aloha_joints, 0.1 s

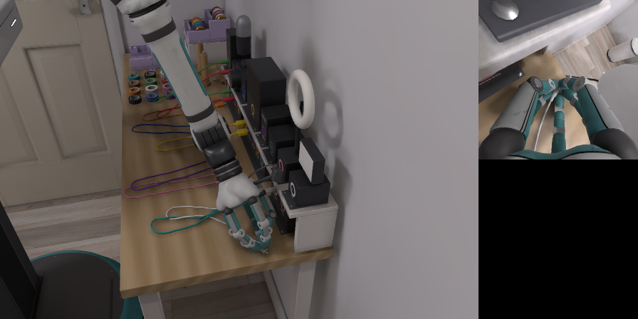R joints 19 75 84 71 -30 78, 628 -325 22, 27 -60 -76, -96 -18 -20, 14, tips 0 -14 147, 13 -4 147, 8 11 147, -8 15 148, -15 -7 148. Torso joints 820. Base. Camera 470 -896 682, 16 78 -60, 97 -22 -2
[0.338, 1.317, 1.470, 1.236, -0.522, 1.359, 0.09, 0.000, -0.014, 0.147, 0.013, -0.004, 0.147, 0.008, 0.011, 0.147, -0.008, 0.015, 0.148, -0.015, -0.007, 0.148, 0.820, 0.000, 0.000, 0.000]

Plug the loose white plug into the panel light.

[0.339, 1.311, 1.474, 1.238, -0.522, 1.355, 0.08, 0.000, -0.013, 0.147, 0.013, -0.004, 0.147, 0.008, 0.011, 0.147, -0.014, 0.006, 0.146, -0.015, 0.002, 0.147, 0.820, 0.000, 0.000, 0.000]
